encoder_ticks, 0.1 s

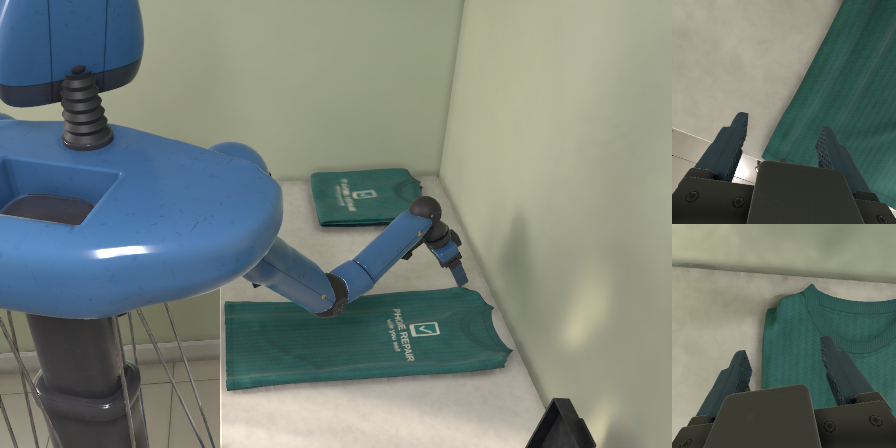R joints 38 33 79 -11 -87 17, 552 -632 908, 21 -40 -89, -84 -54 4, 74. L joints -41 21 101 8 -108 -12, 441 -137 899, 9 -25 -96, -84 -54 6, 73. Torso joints 642. Base. Camera -892 -548 2049, 80 12 -58, 18 -98 4
2476,2422,2951,1925,1053,2243,74,1581,2283,3197,2138,821,1909,73,642,0,0,2048

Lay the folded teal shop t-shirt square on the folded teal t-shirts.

2496,2383,3016,1960,1031,2136,76,1568,2300,3169,2122,837,2004,73,642,0,0,2048
